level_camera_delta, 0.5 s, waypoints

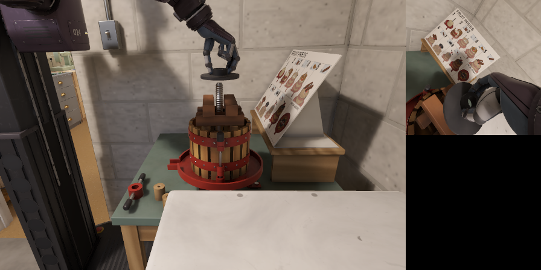R 41 68 607, -1 100 0, 98 1 22, 30, tips 14 17 104, 20 60 105, 5 60 105, -8 36 47, -18 35 43. Base. Camera 423, -1 38 93, 100 3 0

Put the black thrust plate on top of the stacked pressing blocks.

R500502502500499500485t502528490i498485496m500486495r500500500l500500500 B499500499
